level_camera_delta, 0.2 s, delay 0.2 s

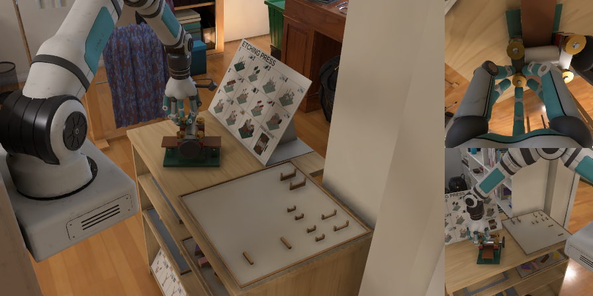R -130 720 1261, 0 100 0, -86 0 -50, 32, tips 0 -24 146, 23 -8 146, 14 20 146, -14 19 147, -23 -8 147. Base. Camera 842, 0 55 83, 100 1 0

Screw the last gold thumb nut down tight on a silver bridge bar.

R500500500500437500499t500500500i500500500m500500500r500500499l500501500 B500500500
